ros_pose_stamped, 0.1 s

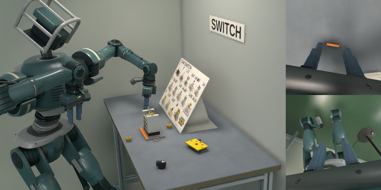R 276 -120 1022, -17 -1 -99, 0 -100 1, 33. L 217 445 858, -15 -8 -99, -47 88 0, 45. Base. Camera 1269 -998 1586, -56 75 -35, 82 57 -7
right_pose: {position: {x: 0.2763, y: -0.1200, z: 1.0224}, orientation: {x: 0.996, y: 0.000, z: -0.085, w: 0.003}}
right_gripper: {position: 0.0334}
left_pose: {position: {x: 0.2171, y: 0.4447, z: 0.8579}, orientation: {x: 0.243, y: -0.966, z: 0.022, w: 0.083}}
left_gripper: {position: 0.0452}
base: {forward: 0.0000, left: 0.0000, turn_left: 0.000}

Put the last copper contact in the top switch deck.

right_pose: {position: {x: 0.2764, y: -0.1199, z: 1.0226}, orientation: {x: 0.996, y: 0.000, z: -0.085, w: 0.003}}
left_pose: {position: {x: 0.2171, y: 0.4447, z: 0.8499}, orientation: {x: 0.246, y: -0.966, z: 0.021, w: 0.081}}
base: {forward: 0.0001, left: 0.0000, turn_left: 0.000}
